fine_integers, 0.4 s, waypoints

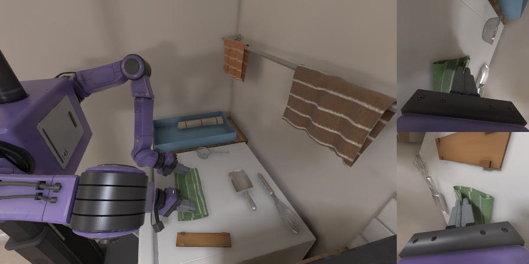R 475 -137 29, 79 1 -62, -62 -1 -79, 5. L 485 52 29, 79 0 -61, 61 0 79, 4. Base. Camera 430 -536 644, 16 81 -57, 98 -22 -2
47522,-13664,2911,-16855,16706,-8170,484,48478,5233,2851,16757,16817,8220,447,0,0,0

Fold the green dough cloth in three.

47403,-13668,3101,-16947,16785,-8089,985,48355,5230,3112,16745,16811,8231,977,33,0,-2
